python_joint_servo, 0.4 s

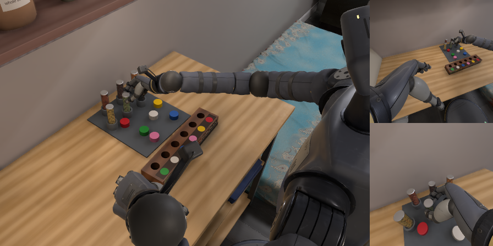R joints 53 25 -56 75 13 -58 110, 751 -145 99, 49 46 -74, 69 -72 0, 24, tips 15 28 124, 24 67 125, 6 66 125, -10 40 65, -21 39 58. L joints 2 73 44 133 110 -92 50, 334 285 363, -12 -50 -86, -99 10 8, 96, tips 15 12 123, 21 -106 124, 4 -106 125, -13 -107 122, -28 -104 102. Torso joints 690. Base. Camera 144 569 907, 32 -63 -71, -87 -50 5
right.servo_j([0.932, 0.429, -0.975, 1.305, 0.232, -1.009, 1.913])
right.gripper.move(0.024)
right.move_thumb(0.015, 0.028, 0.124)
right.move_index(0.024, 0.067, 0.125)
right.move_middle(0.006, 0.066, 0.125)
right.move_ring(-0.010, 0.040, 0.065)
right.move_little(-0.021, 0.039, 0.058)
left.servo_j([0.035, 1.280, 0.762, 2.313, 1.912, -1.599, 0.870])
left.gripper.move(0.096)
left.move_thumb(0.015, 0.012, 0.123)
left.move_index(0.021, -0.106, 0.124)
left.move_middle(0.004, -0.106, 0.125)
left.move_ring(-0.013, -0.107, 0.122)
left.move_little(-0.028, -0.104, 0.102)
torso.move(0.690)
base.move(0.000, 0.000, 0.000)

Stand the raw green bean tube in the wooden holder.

right.servo_j([0.966, 0.446, -0.989, 1.342, 0.264, -1.050, 1.915])
right.gripper.move(0.009)
right.move_thumb(0.015, 0.032, 0.123)
right.move_index(0.023, 0.064, 0.124)
right.move_middle(0.006, 0.062, 0.124)
right.move_ring(-0.010, 0.040, 0.061)
right.move_little(-0.020, 0.039, 0.055)
left.servo_j([0.036, 1.280, 0.764, 2.313, 1.914, -1.600, 0.871])
